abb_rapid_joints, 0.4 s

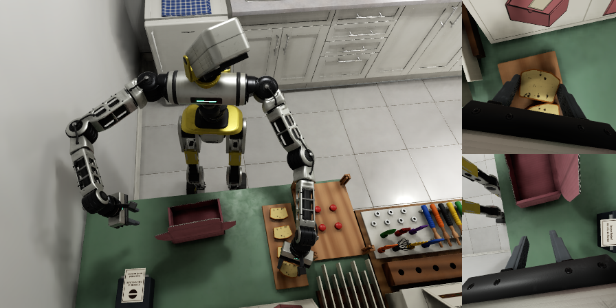R joints 83 50 -80 79 104 -88 -74, 502 -251 183, -7 34 -94, 98 21 0, 40. L joints 61 32 -49 44 62 -65 -15, 651 335 56, 37 -12 -92, -31 -95 0, 68. Torso joints 483. Base. Camera 833 101 1266, -49 0 -87, -3 100 1
T_ROB_R: MoveAbsJ [82.7,50.4,-80.0,79.2,103.9,-87.7,-73.8], vmax, fine, tool0;
T_ROB_R: g_MoveTo 39.7;
T_ROB_L: MoveAbsJ [60.7,31.5,-49.2,44.1,62.0,-65.3,-15.5], vmax, fine, tool0;
T_ROB_L: g_MoveTo 68.3;
Set_torso [482.9];
Set_base [0.0,0.0,0.0];

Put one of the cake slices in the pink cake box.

T_ROB_R: MoveAbsJ [82.8,50.5,-80.0,79.3,103.9,-87.8,-73.7], vmax, fine, tool0;
T_ROB_L: MoveAbsJ [54.1,44.7,-52.1,80.0,58.5,-73.1,13.6], vmax, fine, tool0;
T_ROB_L: g_MoveTo 67.0;
Set_torso [481.7];
